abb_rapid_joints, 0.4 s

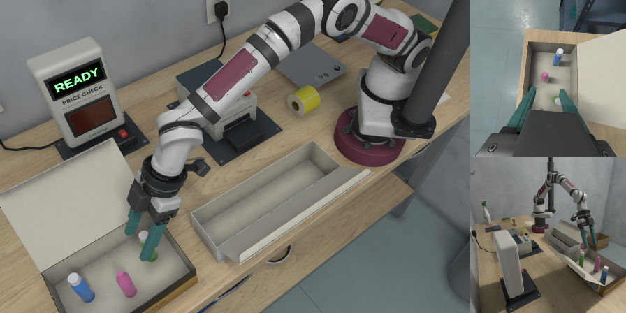R joints -43 49 68 -11 42 -10, 449 424 147, 33 31 -89, 68 -73 0, 48. Camera 235 715 791, 9 -61 -79, -99 -15 0
MoveAbsJ [-43.4,48.7,68.5,-11.1,41.8,-10.3], vmax, fine, tool0;
g_MoveTo 48.0;

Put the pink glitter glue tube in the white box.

MoveAbsJ [-44.3,54.8,62.6,-10.5,40.3,-10.3], vmax, fine, tool0;
